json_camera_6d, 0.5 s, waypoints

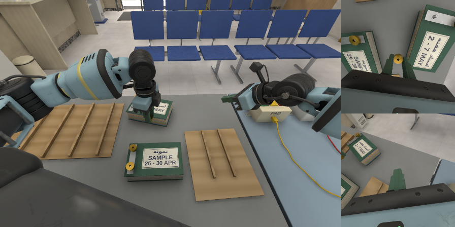R 212 -55 540, -48 3 88, 75 -50 42, 0. L -80 12 535, -1 67 74, 27 -71 65, 24. Base. Head 18 48. Camera 507, 0 -67 -74
{"right": {"position": [0.212, -0.055, 0.540], "rotation": [-0.451, -0.865, -0.221, 0.754, -0.502, 0.425], "gripper": 0.000}, "left": {"position": [-0.080, 0.012, 0.535], "rotation": [-0.962, -0.207, 0.179, 0.274, -0.709, 0.650], "gripper": 0.024}, "base": [0.000, 0.000, 0.000], "head": [0.311, 0.839]}

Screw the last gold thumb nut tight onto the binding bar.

{"right": {"position": [0.212, -0.054, 0.541], "rotation": [-0.450, -0.865, -0.220, 0.755, -0.501, 0.423], "gripper": 0.000}, "left": {"position": [-0.182, -0.041, 0.588], "rotation": [-0.976, 0.155, -0.154, -0.218, -0.725, 0.653], "gripper": 0.020}, "base": [0.000, 0.000, 0.000], "head": [0.311, 0.838]}
